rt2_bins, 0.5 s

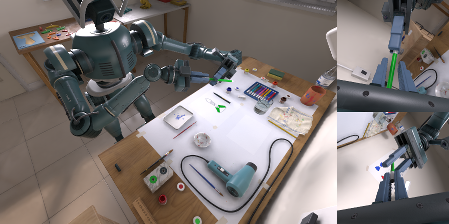R 512 174 309, 56 81 -20, -68 58 45, 8. L 537 207 297, 19 -98 0, -29 -5 -96, 22. Base. Camera 788 -262 674, -50 44 -75, 66 75 0

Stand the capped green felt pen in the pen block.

0 128 128 128 128 128 128 255 126 136 129 126 128 128 162 128 128 128
